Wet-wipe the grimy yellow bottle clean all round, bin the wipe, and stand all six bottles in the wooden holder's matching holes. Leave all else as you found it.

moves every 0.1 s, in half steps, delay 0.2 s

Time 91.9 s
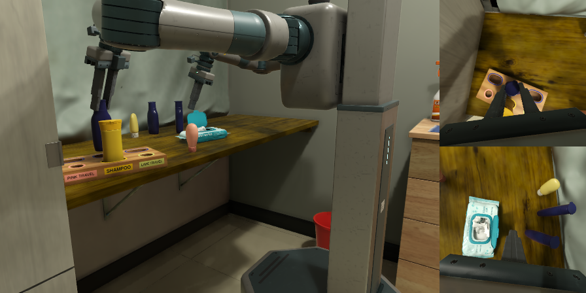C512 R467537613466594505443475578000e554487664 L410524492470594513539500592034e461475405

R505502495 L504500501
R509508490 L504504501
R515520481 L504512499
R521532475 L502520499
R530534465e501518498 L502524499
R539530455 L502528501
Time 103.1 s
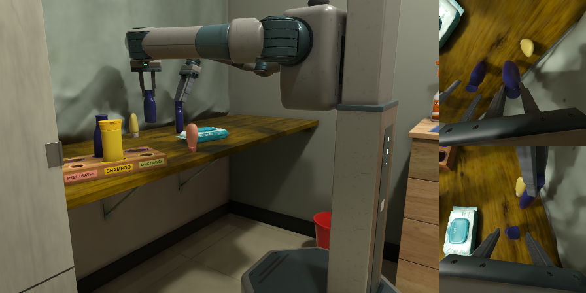C512 R451532639466592479448500586070e556489665 L417521632493591542401500484035e440473521

R495514495500500500460 L445392404500446500500
R499506496500500500460 L443406402500450500500
R501502498500500500465 L452420410500456500500
R502500499 L461438429500466500500
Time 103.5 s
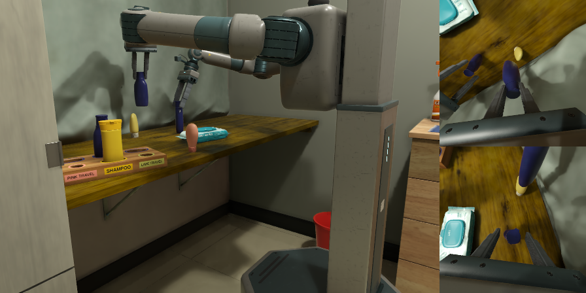C512 R449538638466592479448500586063e555492664 L409501620481591538410500455035e439461513

L472454449500476500500
L485474471
hold
hold
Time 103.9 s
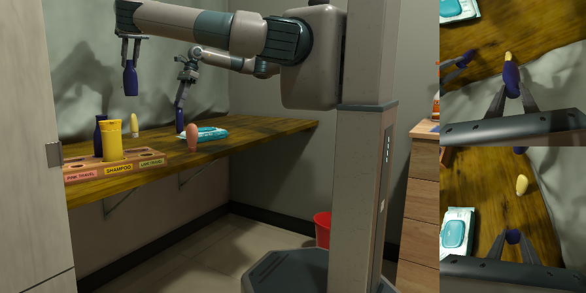C512 R449538638466592479448500586036e555492664 L402490608474591533422500438035e438455506

hold
hold
hold
hold
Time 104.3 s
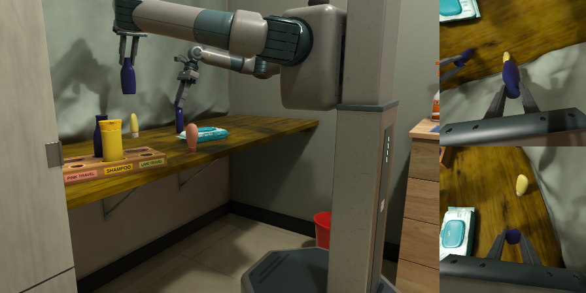C512 R449538638466592479448500586036e555492664 L401489606473591532423500436035e437454505

hold
hold
L504496499
hold
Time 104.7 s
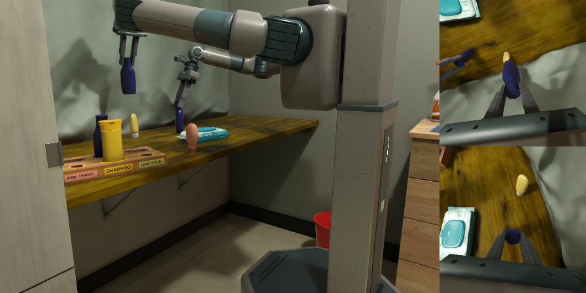C512 R449538638466592479448500586036e555492664 L401489606473591532423500436035e437454505

hold
R505490497499510498500
R510478494495522495500
R518456488489540489500
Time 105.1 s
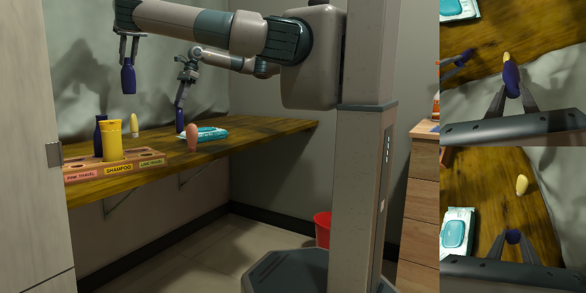C512 R449538638466592479448500586036e555492664 L401489606473591532423500436035e437454505

R527434484485558486500
R534418480484578481500
R539408479485590479500
R541404478489596478500
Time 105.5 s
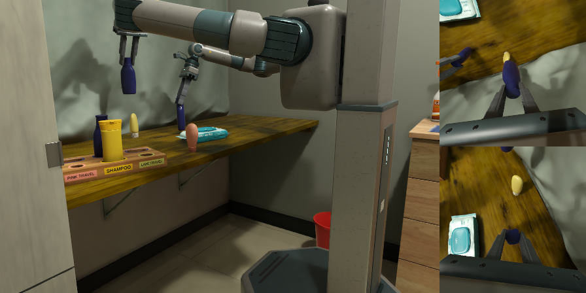C512 R451533637467593481465507594036e555489665 L401489606473591532423500436035e438454505

R544406477493598480500
R546410477503596482500
R547414478510594486500
R550416476518590494500e477406477
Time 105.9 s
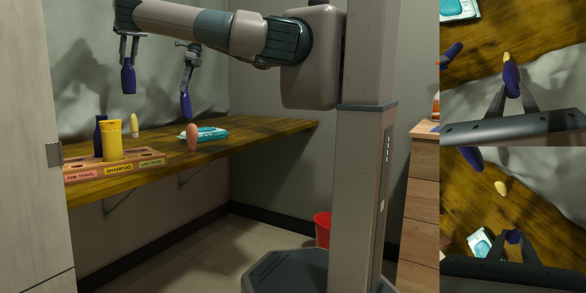C512 R457518633471595491517515597036e554479665 L401489606473591532423500436035e438454505

R550422474523586500500e486378474
R550430476526576505500e496362470
R545438479525566509500e499364465
R538452483521552508500e499396467
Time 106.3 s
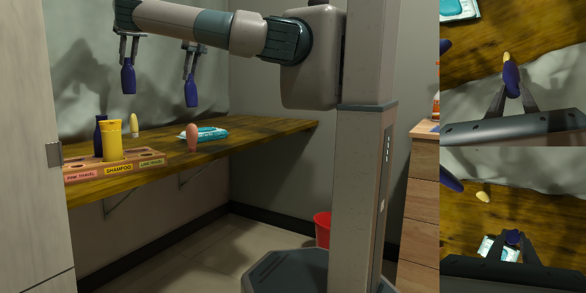C512 R465505630476596512563506577036e551464662 L401489606473591532423500436035e438454505

R528466487514538508500e496424470
R518480494509522505500e497456481
Re500478492
hold
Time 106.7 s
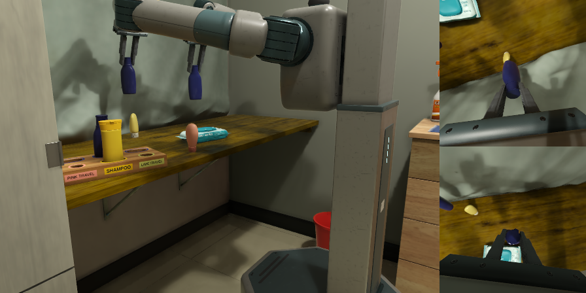C512 R471497627479593532584501554036e552445657 L401489606473591533423500436035e438454505

hold
R502498499
hold
B499501504
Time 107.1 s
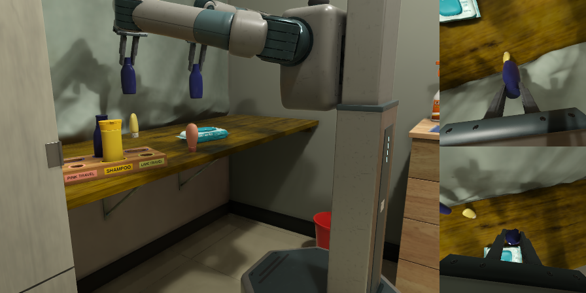C512 R472496627480592534587500550036e552442656 L401489606473591532423500436035e437454505

B495506515
B489512530
B483517544
B479521556
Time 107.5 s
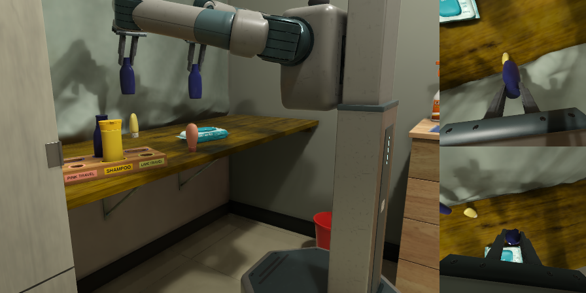C512 R470496624479592533586501552036e549442654 L400489602472591531425500434035e438454501

B476524565
B474525569
B473525570
B475524567
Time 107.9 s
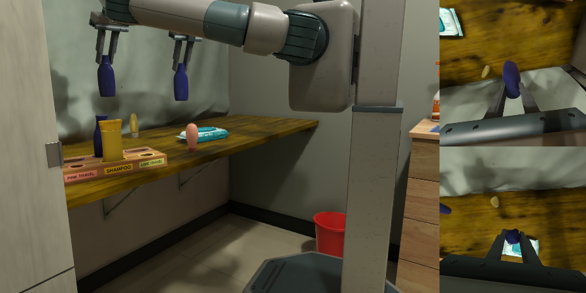C512 R456496590474592530576500565036e530442634 L390489557467591527436500423035e444454464

B478521560
B482517549
B487513536
B493508520
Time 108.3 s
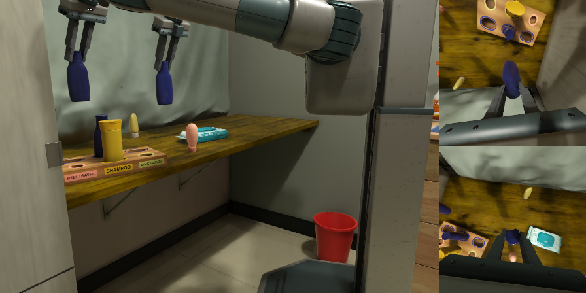C512 R447495547469592525562500578036e510442605 L389488502463590521453501412035e460454422

hold
hold
hold
hold
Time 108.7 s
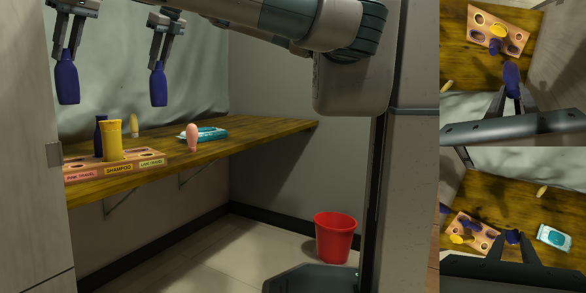C512 R446496532467592522556500583036e505442594 L391489483461590518459500409035e468454408

hold
hold
hold
hold
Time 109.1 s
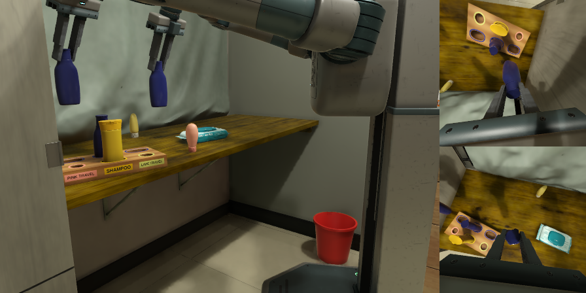C512 R446496533467592522556500583036e505442594 L391489484461591517459500409035e468454408

R496508491 L502514499
R488520476 L502532492
R474542452 L500566485
R459560431 L497596481
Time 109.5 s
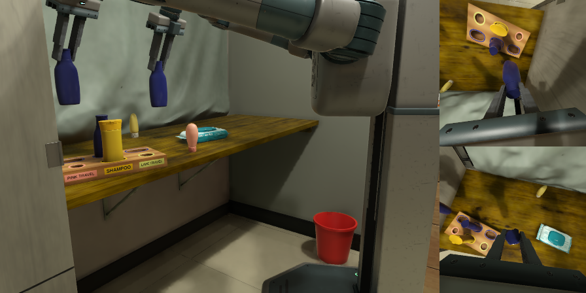C512 R445496533467592522556500583036e505442594 L391489484461591517459500409035e468454408

R447580413 L496622476
R439590403499498502500 L494634476500498500500
R444590408 L497622479
R455582422 L500600485
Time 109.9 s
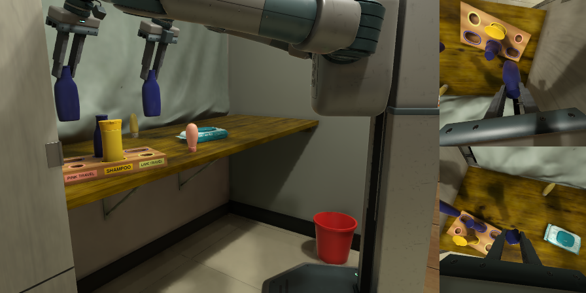C512 R439505523468592522557500582036e499447584 L390503481461591517459500409035e467462404

R469568446 L502568492
R482552468 L503544497
R493534486 L504522501
R499520496 L504512501
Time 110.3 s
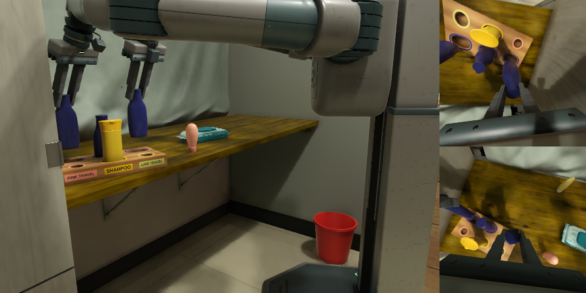C512 R431519510467592522556500583036e492456571 L390521478461591517460500408035e467472399

R502510499
hold
hold
L503496503499500502500
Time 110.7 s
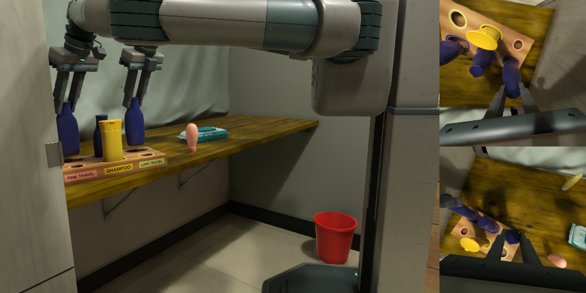C512 R430524508466592522556501583036e491459569 L390524478461591517460500408035e467474399

L503496503
hold
hold
hold
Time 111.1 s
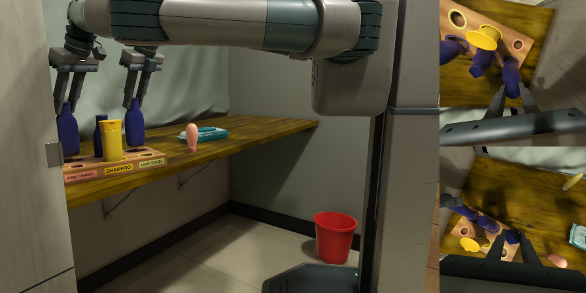C512 R430524507467592522556501583036e491459569 L390524478461590517460500408035e467474399

hold
hold
R503496503
hold
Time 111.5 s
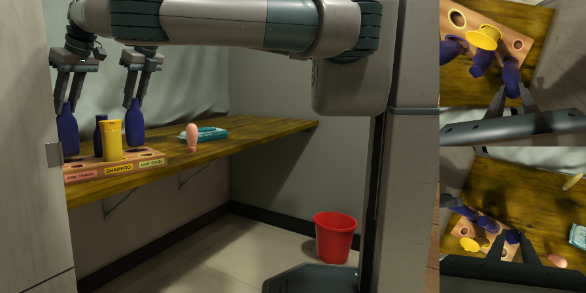C512 R430524507467592522556501583036e491459569 L390524478461590517460500408035e467474399

hold
hold
R502500501 L502500501
R502504501501500498500 L502504501
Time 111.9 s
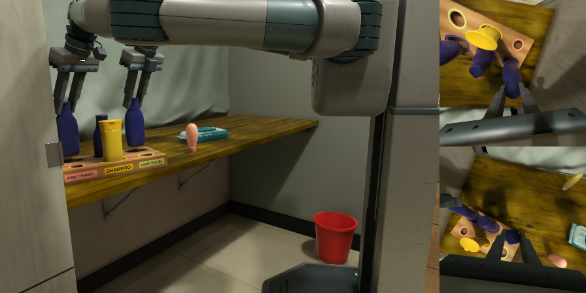C512 R430524508467592522556501583036e491459569 L390524478461590517460500408035e467474399

R502512499 L502512499
R502518499 L502518499
R502524499 L504524499
R504526501 L504526501
